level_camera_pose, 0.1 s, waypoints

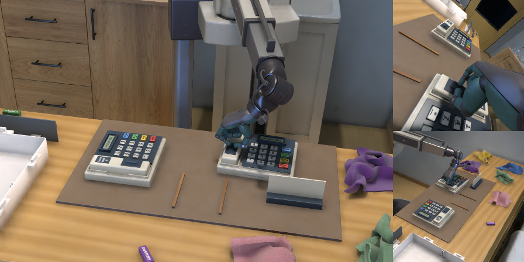R 134 958 1397, 0 100 -6, -94 2 33, 0, tips 18 37 103, 19 58 102, 7 32 73, -8 29 68, -17 31 59. Base. Camera 1025, 2 54 84, 100 -3 0
R534739599500600494406502533000t500500500i500500500m500500500r500500500l500500500 B500500500

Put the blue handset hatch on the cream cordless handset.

R533739599t500495501i499504502m500501505r500500501l500500503 B500501500
